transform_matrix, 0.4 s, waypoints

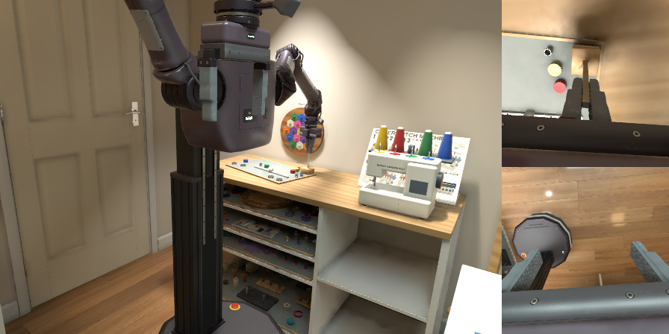R 399 -433 1201, 0 0 -100, 0 -100 0, 110. L -40 738 893, 0 0 -100, 97 -24 0, 8. Base. Camera 732 -854 1251, -56 79 -25, 81 59 3
right matrix: 1.000 0.000 -0.002 0.399 0.000 -1.000 0.000 -0.433 -0.002 0.000 -1.000 1.201; gripper: 0.110
left matrix: 0.241 0.971 -0.001 -0.040 0.971 -0.241 -0.003 0.738 -0.003 0.000 -1.000 0.893; gripper: 0.008
base: 0.000 0.000 0.000

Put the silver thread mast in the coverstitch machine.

right matrix: 1.000 0.000 -0.001 0.399 0.000 -1.000 0.001 -0.433 -0.001 -0.001 -1.000 1.201
left matrix: 0.241 0.971 0.001 -0.040 0.971 -0.241 0.001 0.738 0.002 0.001 -1.000 0.903
